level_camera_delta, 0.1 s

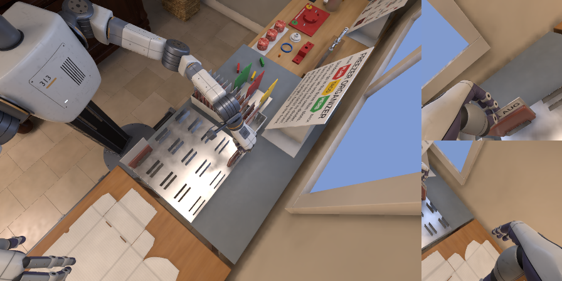R -331 441 -75, 0 100 0, 93 0 -37, 96, tips 15 -12 123, 21 106 124, 4 106 125, -13 107 122, -28 104 102. L 127 754 247, 0 100 -1, -77 0 64, 0, tips 15 -41 123, 24 -51 125, 6 -51 124, -10 -40 60, -21 -40 55. Base. Camera 906, 1 94 35, 100 -1 0

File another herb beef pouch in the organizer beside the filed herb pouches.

R500500500 L500498501500500500501t506460475i493521488m498519487r500499497l500500498
